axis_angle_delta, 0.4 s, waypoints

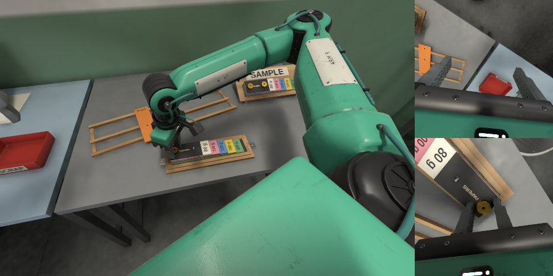R 450 -144 55, -1 0 -100, -59 81 1, 34. L 462 152 319, 0 0 -100, 0 100 0, 110. Base. Camera 118 -43 513, 53 -36 -77, -56 -83 0

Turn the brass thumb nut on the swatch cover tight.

right position: 0.0 0.0 0.0; rotation: 0.01 0.00 1.00 16.0; gripper: 0.0
left position: 0.0 0.0 0.0
base: 0.0 0.0 0.0
